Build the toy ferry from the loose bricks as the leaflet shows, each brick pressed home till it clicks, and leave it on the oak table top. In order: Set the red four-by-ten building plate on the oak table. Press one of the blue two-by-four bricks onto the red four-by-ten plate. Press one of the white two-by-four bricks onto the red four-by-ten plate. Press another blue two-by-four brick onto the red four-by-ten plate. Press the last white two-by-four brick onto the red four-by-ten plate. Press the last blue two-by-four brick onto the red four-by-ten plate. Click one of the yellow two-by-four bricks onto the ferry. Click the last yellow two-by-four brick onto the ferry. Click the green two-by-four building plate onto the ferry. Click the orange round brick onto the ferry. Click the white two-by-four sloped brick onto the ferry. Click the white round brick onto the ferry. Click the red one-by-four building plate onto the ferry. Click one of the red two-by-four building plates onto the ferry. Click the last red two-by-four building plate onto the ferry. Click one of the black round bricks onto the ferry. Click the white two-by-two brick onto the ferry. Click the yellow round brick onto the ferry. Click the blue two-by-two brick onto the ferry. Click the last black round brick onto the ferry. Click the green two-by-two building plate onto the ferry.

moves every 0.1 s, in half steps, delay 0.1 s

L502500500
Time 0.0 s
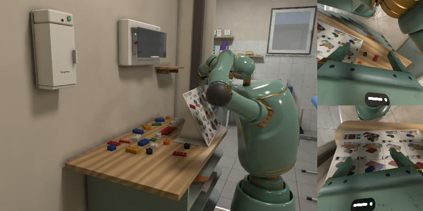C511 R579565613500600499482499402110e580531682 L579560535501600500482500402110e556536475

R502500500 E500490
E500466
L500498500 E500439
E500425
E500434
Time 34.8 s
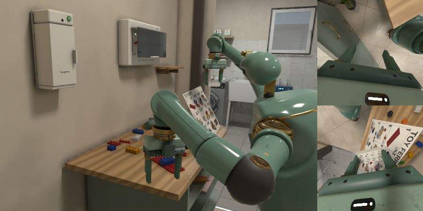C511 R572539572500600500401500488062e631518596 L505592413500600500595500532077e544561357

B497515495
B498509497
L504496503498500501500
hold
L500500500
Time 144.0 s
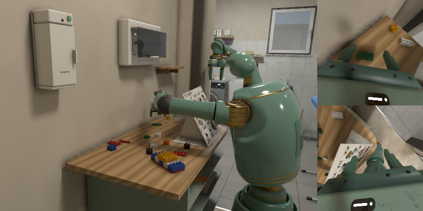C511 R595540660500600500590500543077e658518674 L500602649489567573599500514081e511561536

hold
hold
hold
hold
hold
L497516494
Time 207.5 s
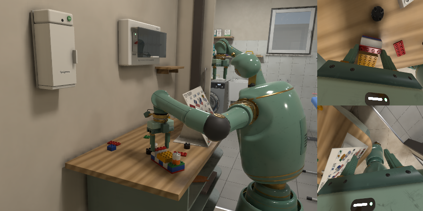C511 R603539667500600500589500545077e666518681 L505604505500600500584500554063e551562452

L502502498
L500504498
L500506500
L500510500
L500512500
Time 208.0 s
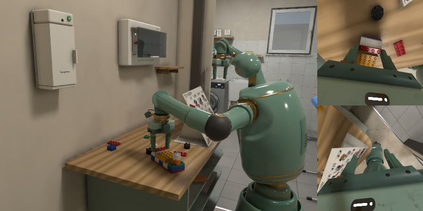C511 R604539667500600500589500545077e666518681 L505605505499600500584500554063e552561452

hold
hold
L500510500
L500514500
L500518498
L500520498
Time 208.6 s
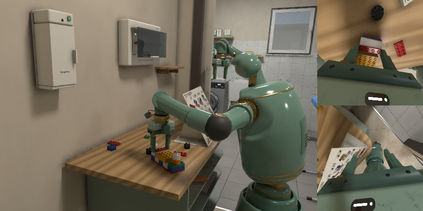C511 R604539667500600500589500545077e666518681 L505605505500600501584500554063e552561451

hold
L500520500
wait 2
L500510498
L500502498500500498514
L500500500
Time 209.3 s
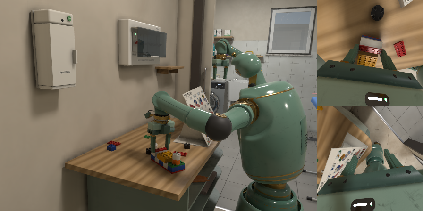C511 R604539667500600500589500545077e666518681 L505605505499600500584500554063e552562451

L500500500500500500500
hold
hold
hold
L500480500503498504500
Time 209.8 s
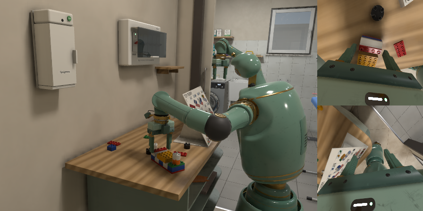C511 R603539667500600500589500545077e666518681 L505605505500600500584500554077e552562452

L495460505507496505500
L473452523514488510500
L450456543518482513500
L432470556518480513500
L421486564516482513500
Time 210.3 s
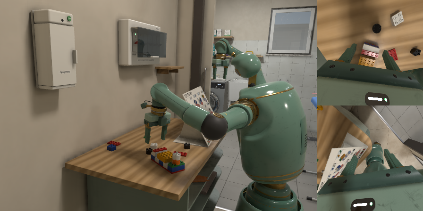C511 R603539667500600500589500545077e666518681 L495595514490599512577500564077e546562455

L418498566515482516500
L418502566515480516472
L418502565515482516500e455502546
L416504565515482518500
L416504565513482518500
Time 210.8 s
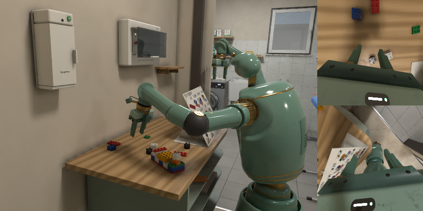C511 R603539667500600500589500545077e666518681 L472595532474594522565500576049e533563468

L418506565511484516500
L418506565511484516500
L419510562511484518500
L424518557511484518500
L433526550511484518500
